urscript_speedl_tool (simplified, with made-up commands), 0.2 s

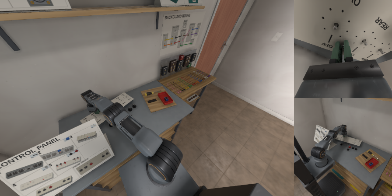R -428 678 514, -1 100 0, -1 0 -100, 9. Base. Camera 750, 0 71 71, 100 0 0

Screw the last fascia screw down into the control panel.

speedl(in_tool([0.000, 0.005, 0.000, 0.02, 0.00, 1.59]), a=5)
rq_move(189)
set_base([0.000, 0.000, 0.00])
